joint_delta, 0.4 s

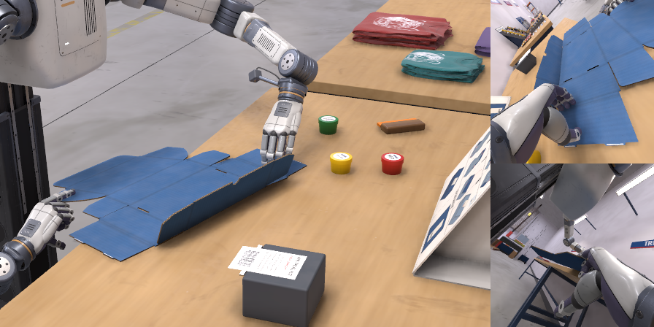R joints -36 16 6 87 122 -98 -126, 149 -145 731, 13 91 -40, 5 40 92, 74, tips 15 -12 123, 14 109 122, 6 44 75, -10 40 67, -21 39 60. L joints 59 45 -75 87 102 -58 -62, 526 157 817, 1 -2 -100, 0 100 -2, 48, tips 10 -16 123, 22 -79 125, 4 -80 125, -12 -81 122, -28 -83 109. Torso joints 693. Base. Camera 1137 -1440 1571, -36 84 -41, 92 39 0

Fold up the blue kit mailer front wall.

R467550544528547481528496t500500500i499492503m500500500r500500500l500500500 L486494496488503507490502t513496501i499491501m500500500r500500500l500500500 T498 B500500500
